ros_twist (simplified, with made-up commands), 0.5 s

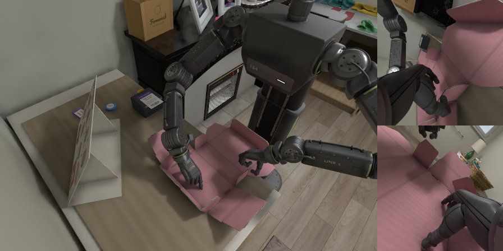R 489 -3 20, 0 1 -100, 3 100 1, 60, tips 14 -11 103, 13 87 105, 5 36 62, -8 34 55, -18 33 50. L 340 128 87, 42 0 -91, 0 100 0, 19, tips 14 -17 90, 14 -61 91, 5 -37 62, -8 -34 55, -18 -33 50. Base. Camera 824 305 824, -48 -49 -73, -73 69 2

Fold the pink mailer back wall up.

right_twist: {linear: {x: 0.000, y: 0.000, z: 0.000}, angular: {x: 0.00, y: 0.00, z: 0.00}}
right_gripper: {position: 0.056}
right_thumb: {thumb_x: 0.000, thumb_y: 0.000, thumb_z: 0.000}
right_index: {index_x: 0.000, index_y: 0.000, index_z: 0.000}
right_middle: {middle_x: 0.000, middle_y: 0.000, middle_z: 0.000}
right_ring: {ring_x: 0.000, ring_y: 0.000, ring_z: 0.000}
right_little: {little_x: 0.000, little_y: 0.000, little_z: 0.000}
left_twist: {linear: {x: -0.001, y: 0.001, z: -0.044}, angular: {x: 0.00, y: 0.00, z: 0.00}}
left_gripper: {position: 0.019}
left_thumb: {thumb_x: 0.000, thumb_y: 0.000, thumb_z: -0.001}
left_index: {index_x: 0.000, index_y: 0.002, index_z: -0.001}
left_middle: {middle_x: 0.000, middle_y: 0.001, middle_z: -0.001}
left_ring: {ring_x: 0.000, ring_y: -0.001, ring_z: 0.001}
left_little: {little_x: 0.000, little_y: 0.001, little_z: 0.002}
cmd_vel: {linear: {x: 0.000, y: 0.000}, angular: {z: 0.000}}
